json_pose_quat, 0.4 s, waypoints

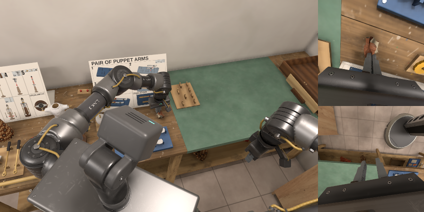R 420 -330 312, 0 0 -100, -84 54 0, 28. L 648 145 27, 6 6 -100, -69 73 0, 2. Base. Camera -42 -122 1047, 56 22 -80, 41 -91 5
{"right": {"position": [0.420, -0.330, 0.312], "rotation": [0.001, -0.480, 0.877, 0.000], "gripper": 0.028}, "left": {"position": [0.648, 0.145, 0.027], "rotation": [0.039, -0.370, 0.928, 0.016], "gripper": 0.002}, "base": [0.000, 0.000, 0.000]}

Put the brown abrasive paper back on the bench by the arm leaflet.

{"left": {"position": [0.648, 0.145, 0.017], "rotation": [0.039, -0.369, 0.928, 0.016], "gripper": 0.000}}
